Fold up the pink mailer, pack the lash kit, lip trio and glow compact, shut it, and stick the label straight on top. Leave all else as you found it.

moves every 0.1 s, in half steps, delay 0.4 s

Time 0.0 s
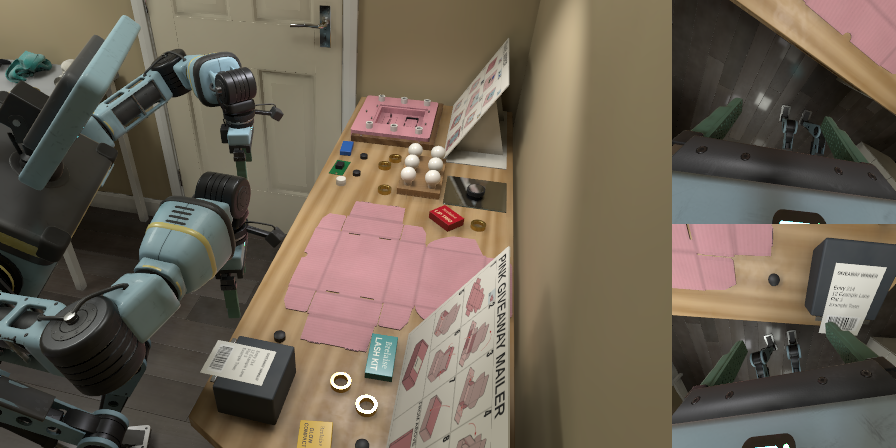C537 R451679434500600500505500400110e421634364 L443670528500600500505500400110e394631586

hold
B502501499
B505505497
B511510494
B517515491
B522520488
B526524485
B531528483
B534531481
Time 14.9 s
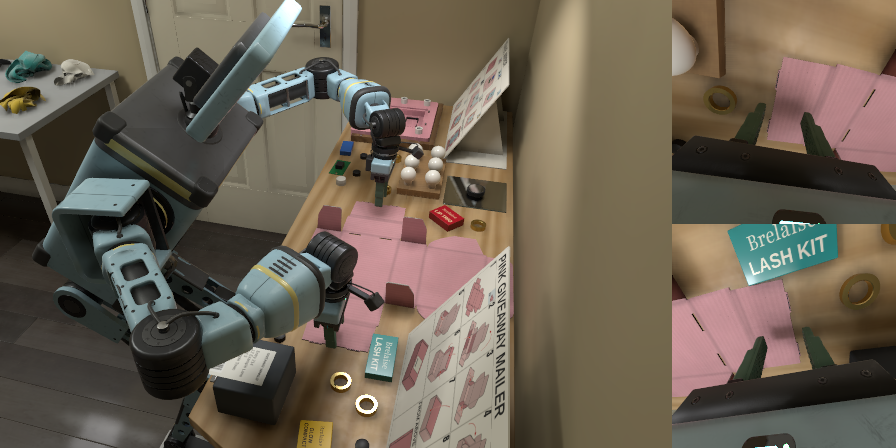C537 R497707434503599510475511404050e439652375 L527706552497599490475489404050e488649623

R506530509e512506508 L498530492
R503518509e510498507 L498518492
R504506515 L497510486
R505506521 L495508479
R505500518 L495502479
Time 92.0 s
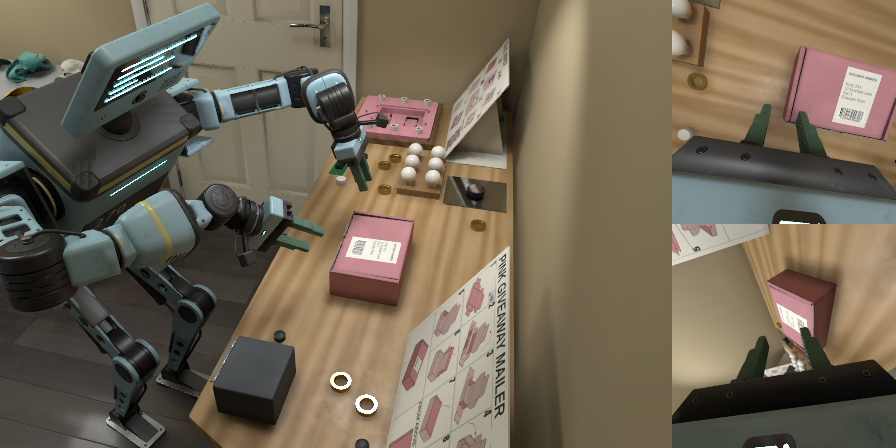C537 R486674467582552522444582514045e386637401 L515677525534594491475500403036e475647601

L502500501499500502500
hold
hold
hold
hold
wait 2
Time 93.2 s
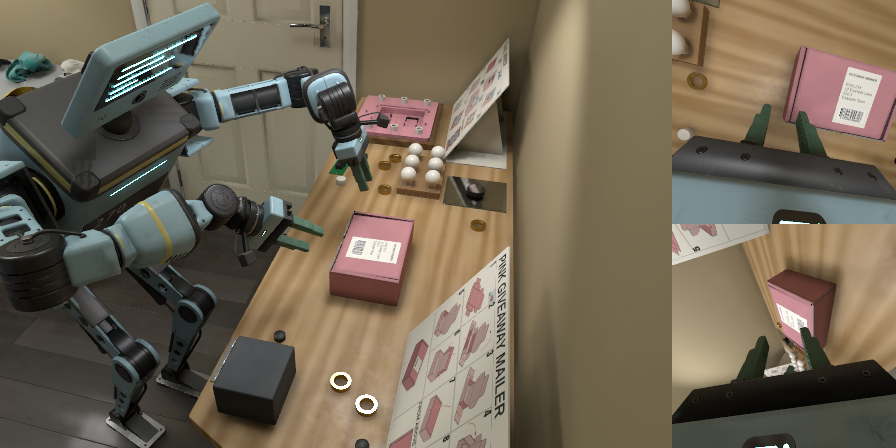C537 R486674467582552522444582514045e386637401 L515677525533594491475499403036e475647601

hold
hold
hold
hold
hold
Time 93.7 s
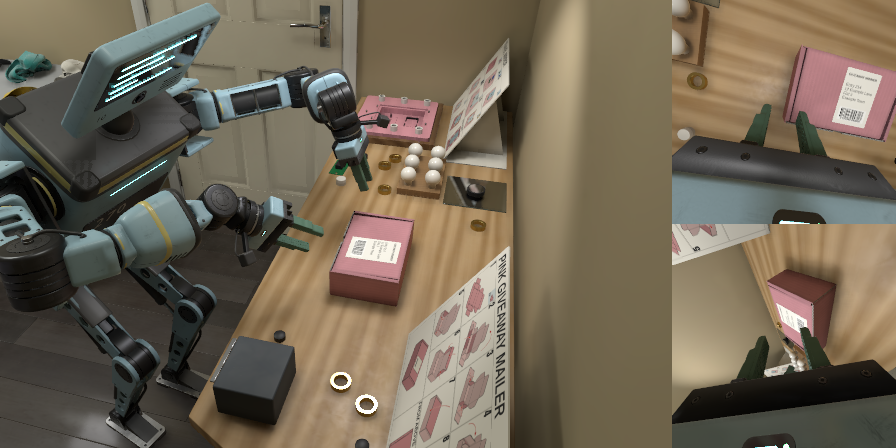C537 R486674467582552522444582514045e386637401 L515677525533594491475499403036e475647601

done
